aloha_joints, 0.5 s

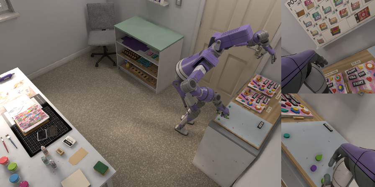R joints 92 99 -103 137 23 -37 66, 343 -325 58, 0 0 -100, 100 10 0, 12, tips 17 27 107, 17 66 108, 7 44 74, -10 40 66. L joints 117 44 -46 118 71 -114 60, 476 162 399, 0 0 -100, -100 0 0, 96, tips 15 12 123, 21 -106 124, 4 -106 125, -13 -107 122. Torso joints 397. Base. Camera 321 -1618 1440, -37 59 -72, 84 54 1
[2.040, 0.763, -0.807, 2.066, 1.242, -1.997, 1.045, 1.00, 0.015, 0.012, 0.123, 0.021, -0.106, 0.124, 0.004, -0.106, 0.125, -0.013, -0.107, 0.122, 1.603, 1.736, -1.793, 2.396, 0.398, -0.649, 1.150, 0.13, 0.017, 0.027, 0.107, 0.017, 0.066, 0.108, 0.007, 0.044, 0.074, -0.010, 0.040, 0.066, 0.397, 0.000, 0.000, 0.000]

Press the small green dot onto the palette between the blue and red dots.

[2.038, 0.764, -0.809, 2.067, 1.240, -1.996, 1.045, 1.00, 0.015, 0.012, 0.123, 0.021, -0.106, 0.124, 0.004, -0.106, 0.125, -0.013, -0.107, 0.122, 1.661, 1.730, -1.932, 2.327, 0.285, -0.594, 1.235, 0.13, 0.017, 0.028, 0.107, 0.017, 0.066, 0.109, 0.007, 0.044, 0.074, -0.010, 0.040, 0.065, 0.398, 0.000, 0.000, 0.000]
